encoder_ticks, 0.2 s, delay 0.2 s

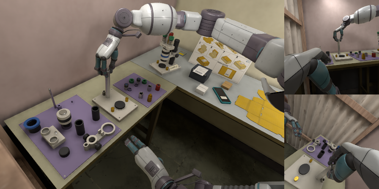R joints 116 52 -89 91 114 -60 -46, 771 -199 184, 1 1 -100, 22 98 1, 18, tips 21 37 154, 34 76 155, 9 74 155. L joints 1 12 -12 141 28 -43 9, 458 18 30, 32 -60 -73, -89 9 -46, 119, tips 21 14 152, 30 -130 154, 6 -130 154. Torso joints 418. Base. Camera 403 366 636, 22 -72 -65, -91 -39 13
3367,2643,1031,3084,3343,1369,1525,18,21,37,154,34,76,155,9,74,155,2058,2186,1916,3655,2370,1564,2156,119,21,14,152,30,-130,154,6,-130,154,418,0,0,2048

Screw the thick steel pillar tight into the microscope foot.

3375,2657,1020,3113,3301,1408,1615,0,22,55,149,33,69,153,8,68,152,2057,2186,1916,3655,2370,1564,2155,119,21,13,152,30,-130,154,6,-130,154,418,0,0,2048
